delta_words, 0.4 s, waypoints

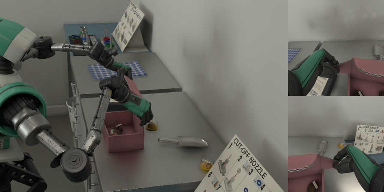R 25 802 1506, 12 91 40, 96 -1 -27, 0, tips 14 42 124, 21 53 125, 4 57 126, -12 50 122, -27 52 109. L -46 801 1799, 29 91 -30, -73 1 -68, 0, tips 14 -39 124, 21 -51 125, 3 -54 126, -13 -47 121, -27 -49 109. Base. Camera 1851, 2 43 91, 100 -4 0

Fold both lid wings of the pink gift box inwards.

R left 30 away 20 cw 14t502515494i499493497m500492496r500500500l500500500 L left 17 near 32 ccw 14t503484494i499508496m502509496r500500500l500499500 B500500500
